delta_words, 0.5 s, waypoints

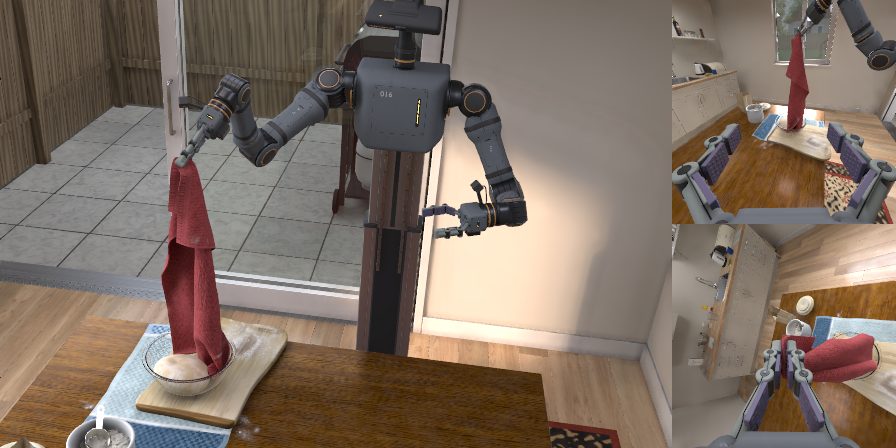R -342 712 1683, -49 62 -61, -9 66 74, 4. L 271 861 1694, -98 10 -15, -16 0 99, 106. Camera 1376, 2 46 89, 100 -4 0

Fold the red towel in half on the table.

R right 1 up 95 away 3 tipnear 7 ccw 4 tipright 5 close 4 L right 0
